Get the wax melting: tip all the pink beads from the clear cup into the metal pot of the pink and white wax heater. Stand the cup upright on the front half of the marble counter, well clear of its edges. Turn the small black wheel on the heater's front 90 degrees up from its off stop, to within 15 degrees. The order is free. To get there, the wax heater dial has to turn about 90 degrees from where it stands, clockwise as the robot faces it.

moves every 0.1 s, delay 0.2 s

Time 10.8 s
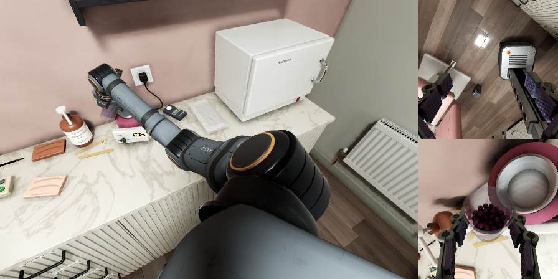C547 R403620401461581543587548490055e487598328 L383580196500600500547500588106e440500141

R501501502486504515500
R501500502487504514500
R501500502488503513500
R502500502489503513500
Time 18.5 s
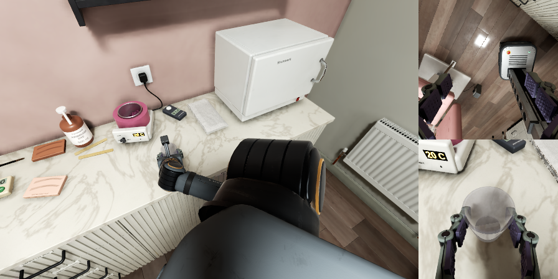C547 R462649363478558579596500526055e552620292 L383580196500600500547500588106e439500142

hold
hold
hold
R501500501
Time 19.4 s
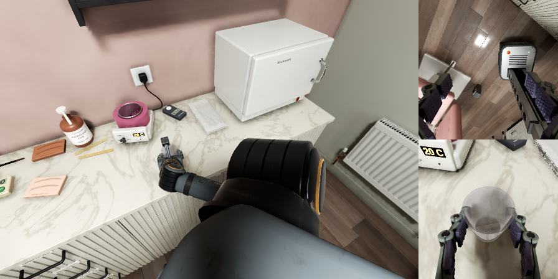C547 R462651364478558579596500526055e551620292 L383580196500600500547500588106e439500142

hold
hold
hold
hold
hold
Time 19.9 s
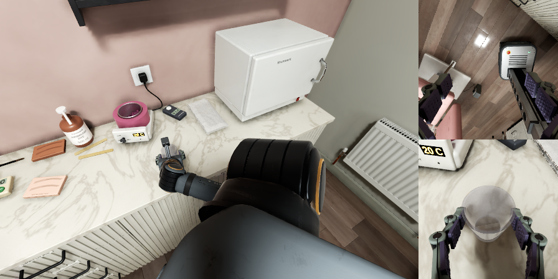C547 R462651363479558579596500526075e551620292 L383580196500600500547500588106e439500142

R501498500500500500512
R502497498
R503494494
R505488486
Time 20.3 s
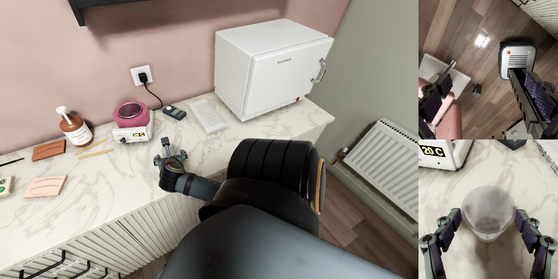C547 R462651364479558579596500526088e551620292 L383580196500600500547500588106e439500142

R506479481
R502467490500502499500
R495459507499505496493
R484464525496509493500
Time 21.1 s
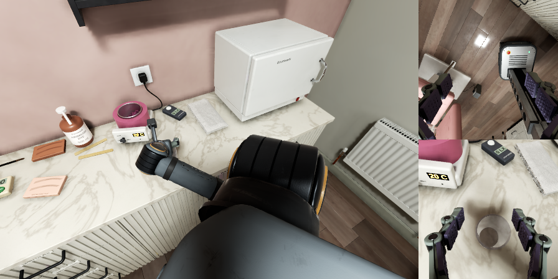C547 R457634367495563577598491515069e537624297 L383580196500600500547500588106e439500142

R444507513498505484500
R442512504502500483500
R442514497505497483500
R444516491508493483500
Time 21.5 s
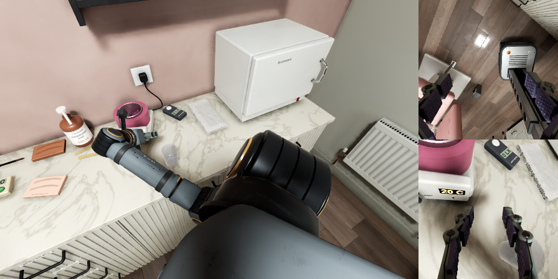C547 R438636376517567573595471504046e502623298 L383580196500600500547500588106e440500142

R448516487510490484500
R454516486510489487500
R461515487509490490500
R473513492
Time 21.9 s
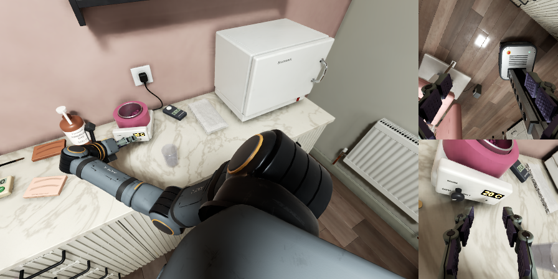C547 R420642374525556579587451507046e480613294 L383580196500600500547500588106e440500142

R485510497502496498500
R494506501
R499503501500499500500
hold
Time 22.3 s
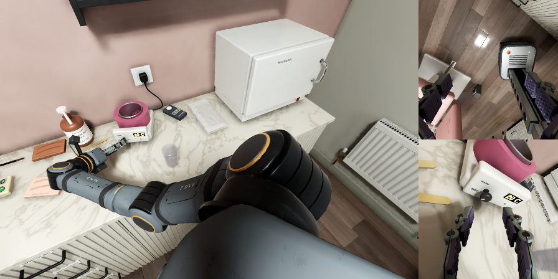C547 R408647371523547585581443509046e471606293 L383580196500600500547500588106e440500142

hold
hold
R502501505500500500497
R503502511500500500493
R504504518
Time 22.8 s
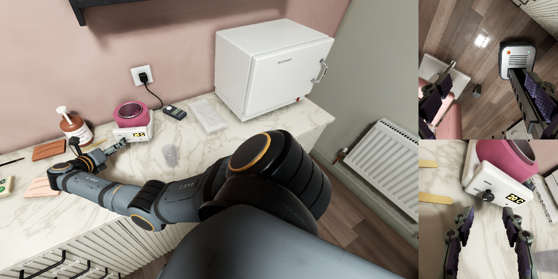C547 R408648371523547585581442510046e470605294 L383580196500600500547500588106e440500142

R504506522499499501491
R504506521
R504505516
R503502510
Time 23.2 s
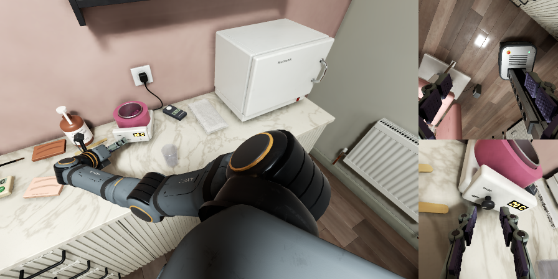C547 R409650377523547585581443510037e469603298 L383580196500600500547500588106e440500142

R502501505500499500500
hold
hold
hold
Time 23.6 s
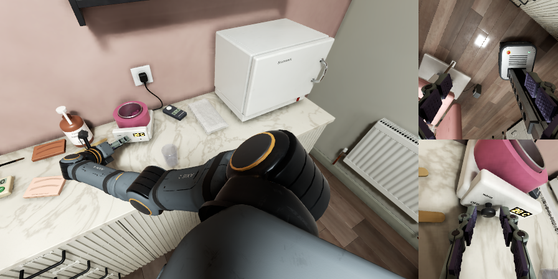C547 R409651381522547585581443511037e469601301 L383580196500600500547500588106e440500141

R502499500500500500477
hold
hold
hold
hold
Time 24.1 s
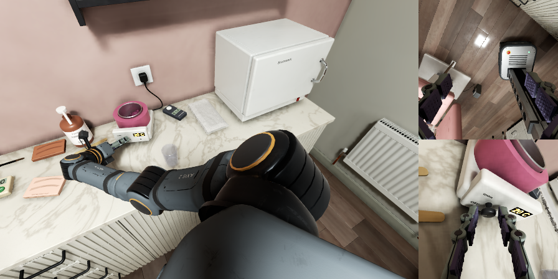C547 R409651381522547585581443511027e469602301 L383580196500600500547500588106e440500141

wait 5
R502498500
hold
hold
hold
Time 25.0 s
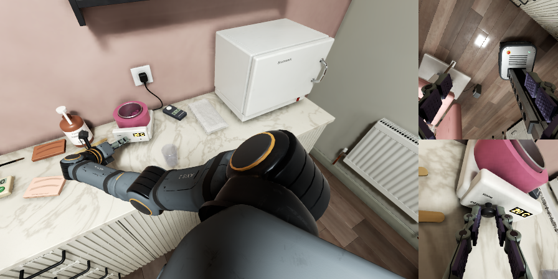C547 R409651381522547585581443511023e469602301 L383580196500600500547500588106e440500141

R502498500500500503500
R502498500499500506500
R502498500499500511500
R503498500498500515500
R503497500498500518500
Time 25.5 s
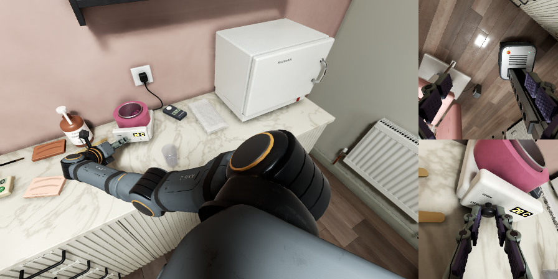C547 R409651381520548585583445511023e470603300 L384580196500600500547500588106e440500141

R503497500498500520500
R502498500498500521500
R502498500498500522500
R502498500498500522500
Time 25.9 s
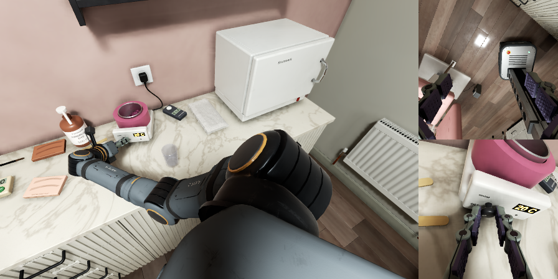C547 R410651381509554584593465513023e478611298 L384580196500600500547500588106e440500141

R502498500497500522500
R502498500497500522500
R502498501497500521500
R502498501498500521500
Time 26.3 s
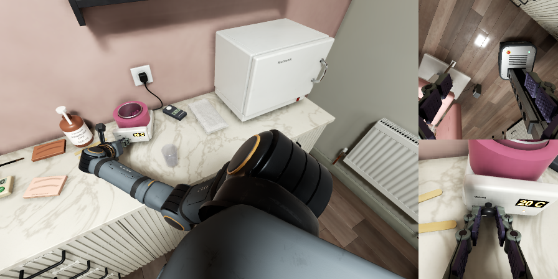C547 R410651381493557582599493513023e486617297 L383580196500600500547500588106e440500141

R502498501498500522500
R502498501498500522500
R502498501498500522500
R503498501498500522500
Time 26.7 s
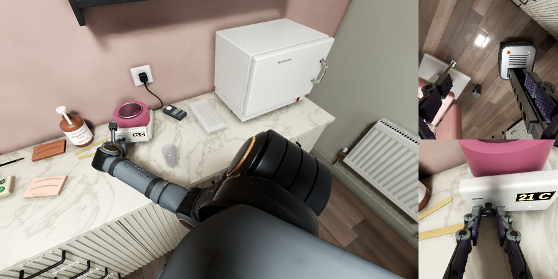C547 R410651381477556579597521513023e495621297 L383580196500600500547500588106e440500141

R503498501497500522500
R502498501497500521500
R502499500497501521500
R502499500498501522500
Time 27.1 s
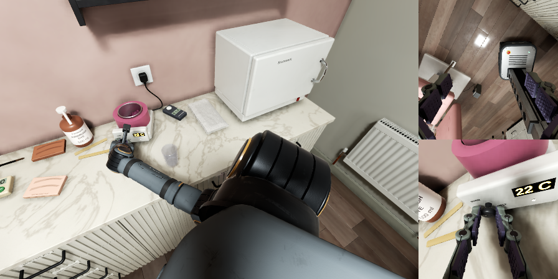C547 R411651381462550577587548512023e504623297 L383580196500600500547500588106e440500141

R502499500497501522500
R502498500497500521500
R502499500497500518500
R502499500498500514500
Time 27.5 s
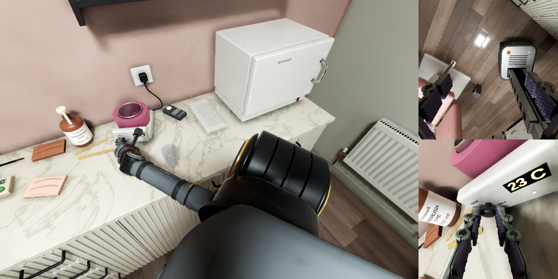C547 R411651381450542576573568510023e511625298 L383580196500600500547500588106e440500141

R502499500499500509500
R502499500499501505500
hold
hold
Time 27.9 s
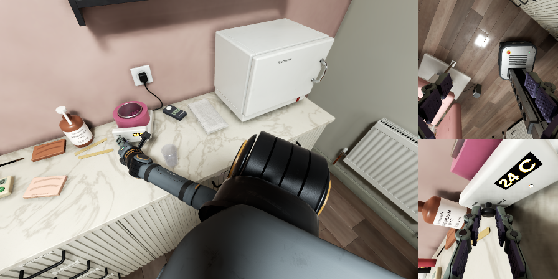C547 R411651381442532575556582508023e515625298 L383580196500600500547500588106e440500141

hold
R501498500500500500515
hold
hold
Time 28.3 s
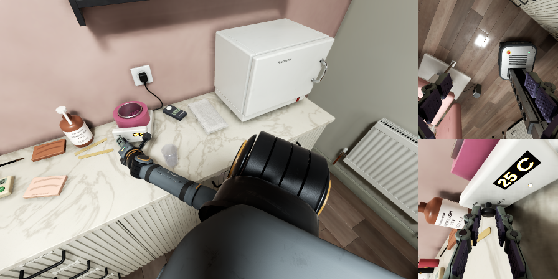C547 R411651381441531575554584508023e515625298 L383580196500600500547500588106e440500142

hold
R502500500
hold
R501500500500500500509
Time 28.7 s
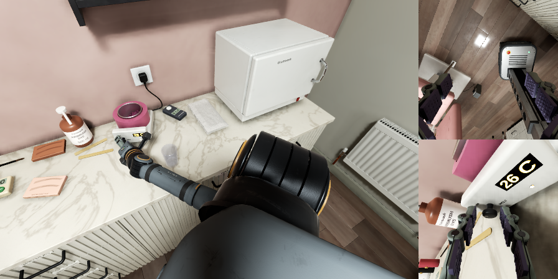C547 R411651381441531575554584508038e515625298 L383580196500600500547500588106e439500142

R502499498
R503498495500501500519
R506496489
R508491483500500500540
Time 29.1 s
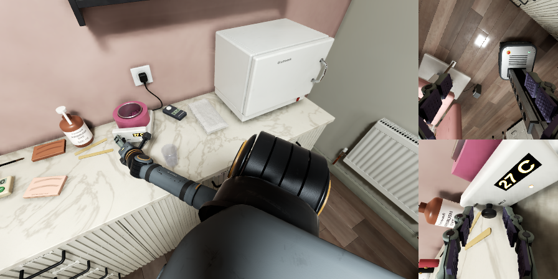C547 R411651381441531575554584508047e515625298 L383580196500600500547500588106e440500142

R511482475500500500540
R513474470500500500538
R513466472
R510463477
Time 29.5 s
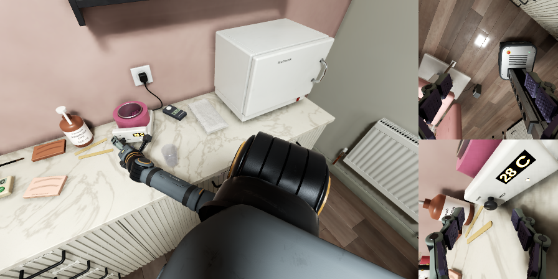C547 R413649377442531575554584507074e518626294 L383580196500600500547500588106e440500142

R507469485
R504478492
R502489497
hold
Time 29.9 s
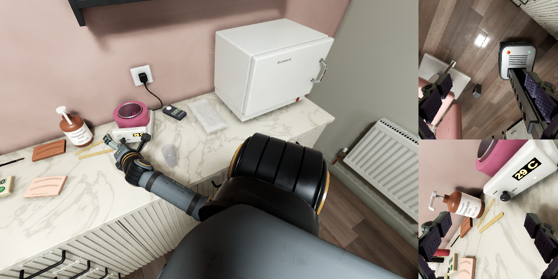C547 R417636366442531575554584507106e522627287 L383580196500600500547500588106e439500142

R501498500
hold
hold
hold
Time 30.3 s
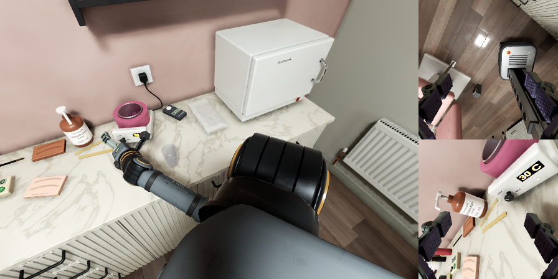C547 R417633365442531575554584507106e522627286 L383580196500600500547500588106e439500142

hold
hold
hold
hold
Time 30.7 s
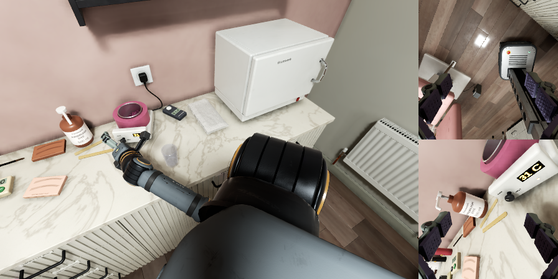C547 R417633365442531575554584507106e522627286 L383580196500600500547500588106e439500142

hold
hold
hold
hold
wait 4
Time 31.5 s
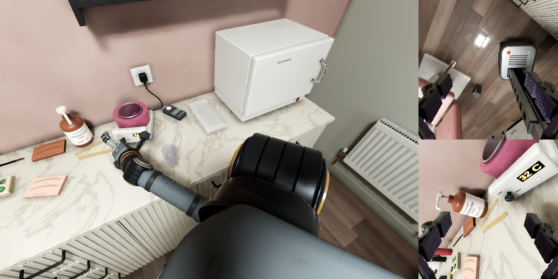C547 R417633365442531575554584507106e522627286 L383580196500600500547500588106e439500142

done
